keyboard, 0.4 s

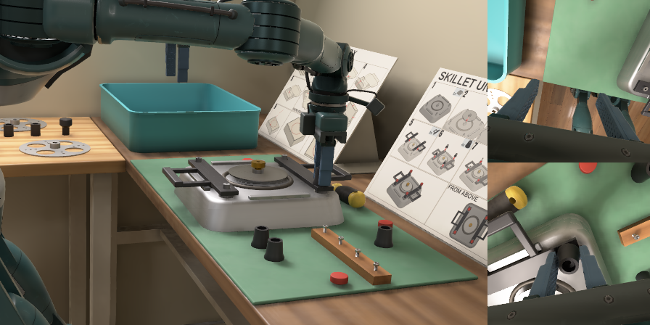R 161 355 1293, 0 100 0, 13 0 -99, 31. L -132 230 1602, 1 100 0, 36 -1 -93, 80. Base. Camera 1241, 1 25 97, 100 -6 0

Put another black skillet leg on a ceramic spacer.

R> r2 z11
